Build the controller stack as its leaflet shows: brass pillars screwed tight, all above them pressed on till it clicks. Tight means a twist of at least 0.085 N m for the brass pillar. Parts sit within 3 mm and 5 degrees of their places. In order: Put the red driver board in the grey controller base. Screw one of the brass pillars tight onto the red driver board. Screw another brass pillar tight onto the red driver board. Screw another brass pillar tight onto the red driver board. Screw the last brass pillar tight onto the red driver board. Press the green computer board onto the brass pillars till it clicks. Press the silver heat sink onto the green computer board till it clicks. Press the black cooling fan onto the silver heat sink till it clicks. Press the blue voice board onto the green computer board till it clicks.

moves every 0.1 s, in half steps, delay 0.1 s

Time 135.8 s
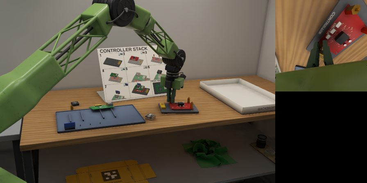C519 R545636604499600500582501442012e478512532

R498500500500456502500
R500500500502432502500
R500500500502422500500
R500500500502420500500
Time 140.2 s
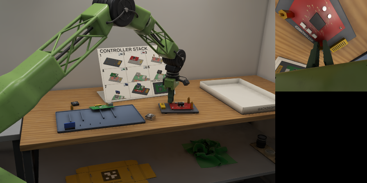C519 R545636604499600500454500411012e478512532

R500500500498580500500
R500500500498580502500
R500500500498580502500
R500500500498580500500
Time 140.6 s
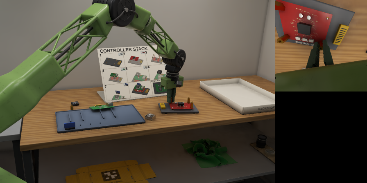C519 R545636604499600501411499455012e478512532

R498500500498580502500
R498500500498580502500
R498500500498580502500
R498500500498580502500
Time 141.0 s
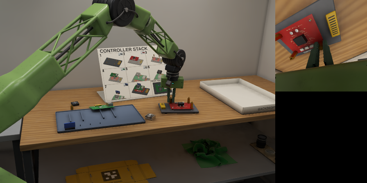C519 R545636604499600500401499515012e478512532

R498500500500580502500
R498500500500580502500
R498500500498580502500
R498500500500580502500
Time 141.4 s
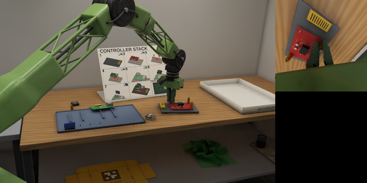C519 R545636604499600500428499569012e478512532

R498500500500578502500
R498500500500578502500
R498500500500580502500
R498500500498580502500
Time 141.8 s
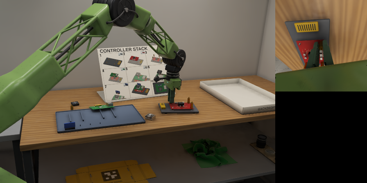C519 R545636604499600500481499598012e478512532

R498500500498580502500
R498500500500580500500
R498500500500580500500
R498500500498580502500
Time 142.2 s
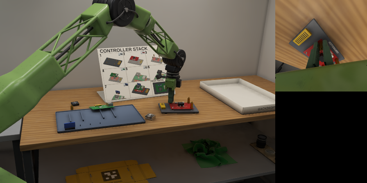C519 R545636604499600501541500591012e478512532

R498500500498580502500
R498500502498580500500
R498500502498580500500
R498500500500580502500
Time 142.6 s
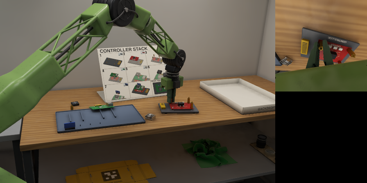C519 R545636604499600500586501550012e478512532

R498498500500580502500
R498498500498580502500
R498498502498580502500
R498498502498580502500
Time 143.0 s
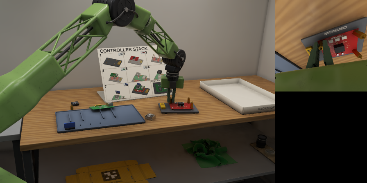C519 R545636604499600500600501491012e478512532

R500498502500580502500
R500498500500564502500
R500498500500532500500
hold
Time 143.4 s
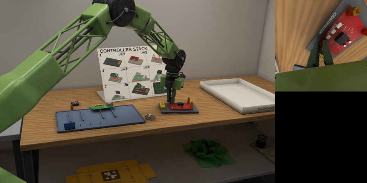C519 R545636604499600500582501443012e478512532

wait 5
R500496502
hold
hold
R500496500500494500514
R500496500500482500508
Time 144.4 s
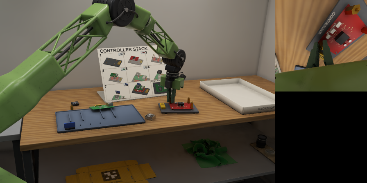C519 R545636604499600500582501443013e478512532

R500498500500456500500
R500502500502432500500
R500502500502422500500
R500500500500420500500
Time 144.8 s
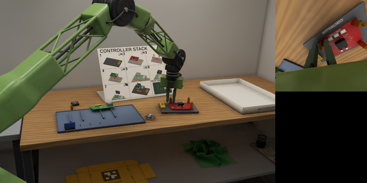C519 R545636604499600501598501478021e478512532

R500500502500420500500
R500500500502420500500
R500500498502420500500
R500500500500422500500
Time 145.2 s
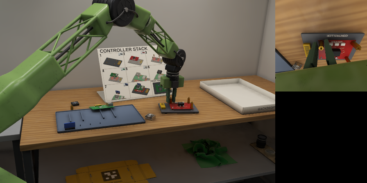C519 R545636604499600501592501539021e478512532

R500500502500422500500
R500500500502420500500
R500500498502420500500
R500500500500420500500
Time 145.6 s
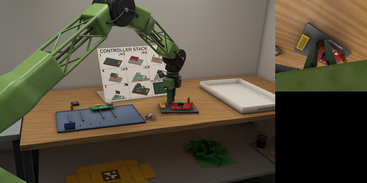C519 R545636604498600501553500585021e478512532

R498500500500420500500
R498500500502420500500
R500500500502420500500
R502500500500420498500
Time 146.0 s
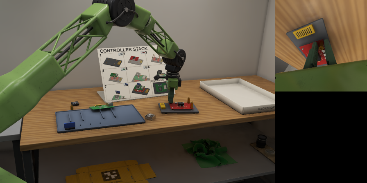C519 R545636604498600500494500600021e478512532

R500500500500420498500
R500498500502420500500
R500500500502422500500
R500500500500422500500
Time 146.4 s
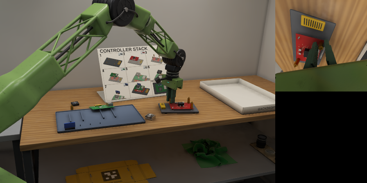C519 R545636604499600501437499578021e478512532

R500500500500420500500
R500502500502420500500
R500500500502420500500
R500500500500420500500
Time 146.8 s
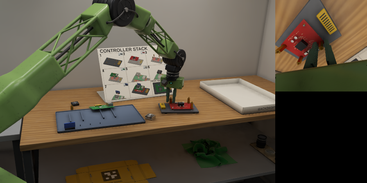C519 R545636604498600501404498528021e478512532

R500500500500420500500
R500500500502420498500
R500500500502420498500
R500500500500420500500
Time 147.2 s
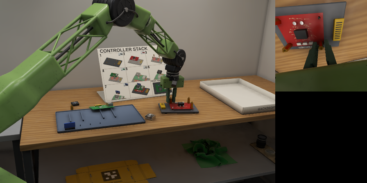C519 R545636604499600501406499467021e478512532

R500500500500420500500
R500500500502422500500
R500498500502422500500
R500500500500420500500
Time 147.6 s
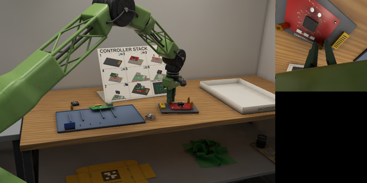C519 R545636604498600500442499419021e478512532

R500500500500420500500
R500500500502436500500
R500500500502468500500
hold
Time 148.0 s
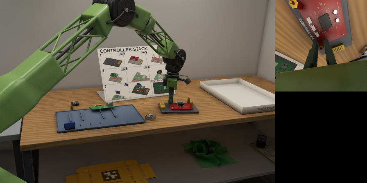C519 R545636604498600500490500401021e479512532

hold
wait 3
R500502500
hold
hold
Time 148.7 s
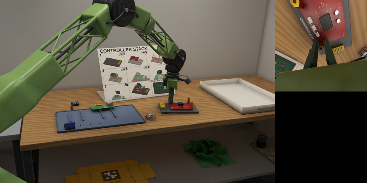C519 R545636604498600500491500400021e479512532

hold
R500500500500506500486
R500500500500518500500
R500500500498542500500
R500500500498566500500
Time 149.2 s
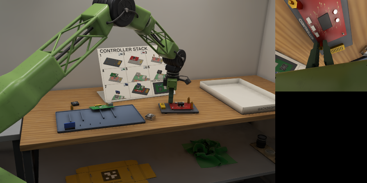C519 R545636604498600500484500401013e479512532

R500500500498578500500
R500500500498580500500
R500500500498580500500
R498500500498580500500
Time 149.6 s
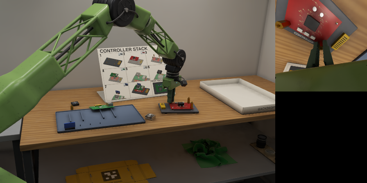C519 R545636604499600500434499424012e478512532

R498500500498580500500
R498500500498580502500
R498500500498580502500
R498500500498580502500
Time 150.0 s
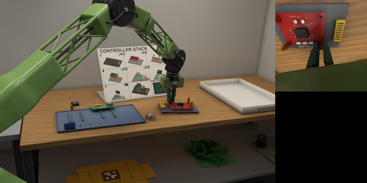C519 R545636604499600501403499477012e478512532

R498500500498580502500
R498500500498580502500
R498500500500580502500
R498500500500580502500
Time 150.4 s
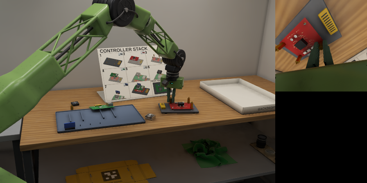C519 R545636604499600500407499537012e478512532

R498500500500578502500
R498500500498578502500
R498500500498580502500
R496500499500580502500
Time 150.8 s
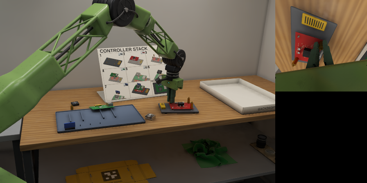C519 R545636604499600500445499584012e478512532

R498498500500580502500
R498498500500580502500
R498498500500580502500
R498498502498580502500
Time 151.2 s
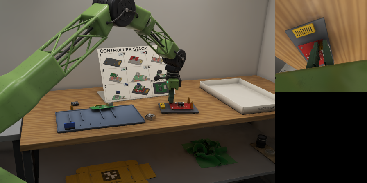C519 R545636604499600500504500600012e479512532

R498498502498580502500
R498498502500580500500
R498498500500580500500
R498498500498580500500
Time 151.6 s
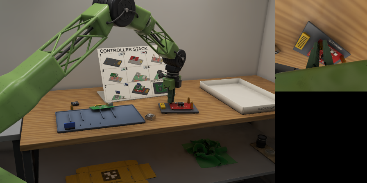C519 R545636604499600501561500579012e479512532

R498498502498580502500
R498498502498580502500
R498500500500580500500
R498500500500560500500
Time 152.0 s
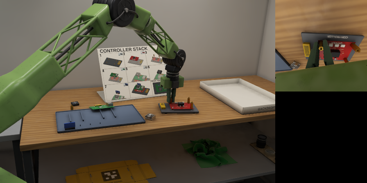C519 R545636604498600500595501530013e478513532

hold
hold
R498500500500502500514
R498500500500500500509
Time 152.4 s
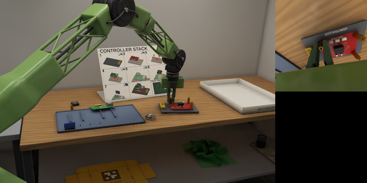C519 R545636604499600501600501504013e478512532

hold
hold
hold
hold
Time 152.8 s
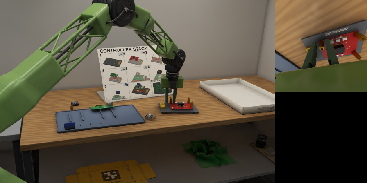C519 R545636604499600501600501504027e478512532

hold
hold
hold
R500482500
R500456500
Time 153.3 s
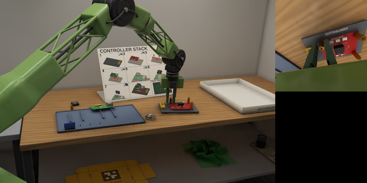C519 R545636604499600501600501504022e478512532

R480440496498494502500
R451442490498482502500
R419458487498468502500
R396478480497460503500
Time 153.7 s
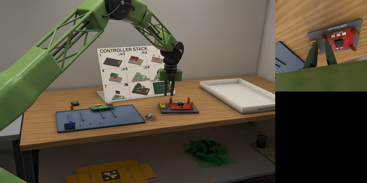C519 R540625603498600500599502510022e473504529

R385498482497456503500
R384500479497454503500
R384498479499452504500
R384500479500452502500
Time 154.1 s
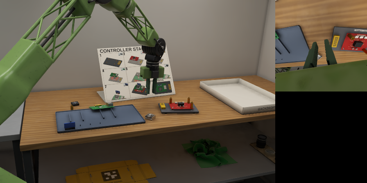C519 R516622599497600497591503542022e459491527

R383500481500452502500
R383500481500452502500
R386500480500452502500
R383498481500452502500
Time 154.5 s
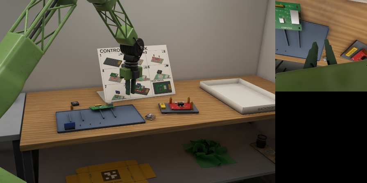C519 R490623595498600497569504572022e445481526

R385500482502450502500
R386500480502450502500
R386498480502450502500
R383500481502450502500
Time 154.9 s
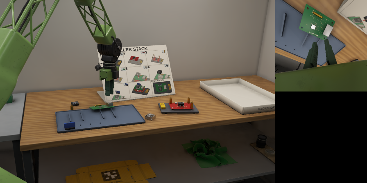C519 R464622590498600497537504593022e430473524

R385500482502448500500
R385500482502448500500
R389504483502450500500
R397514482504452501500
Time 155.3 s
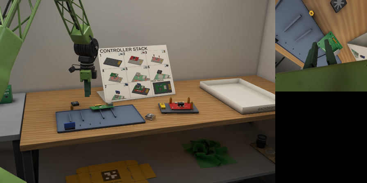C519 R439623586500600498498502600022e415466523

R425528488502464500500
R462540494502482500500
R488536499
R498516498
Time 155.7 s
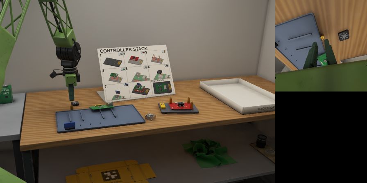C519 R422628584500600500471500596022e406466525

hold
R500500500
hold
hold
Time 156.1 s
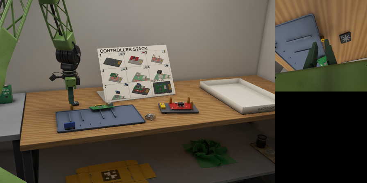C519 R422630583500600500471500596022e406467527

R502504502500500500506
R501524506498498500500
R500544508
R500548508500498500500
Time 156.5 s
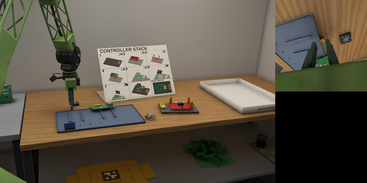C519 R422633584500600500471500596028e407469529

R500540502
R500522500
hold
hold
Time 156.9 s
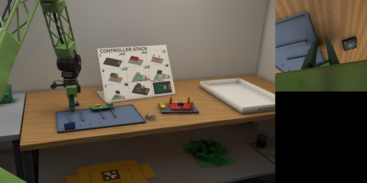C519 R422641585500600500470500595028e408474535

hold
R500500500500500500479
hold
hold
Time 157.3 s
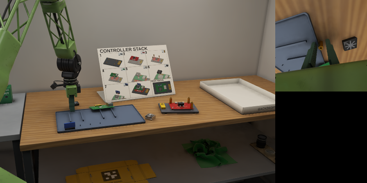C519 R422641585500600500470500595027e408474535

hold
hold
hold
hold
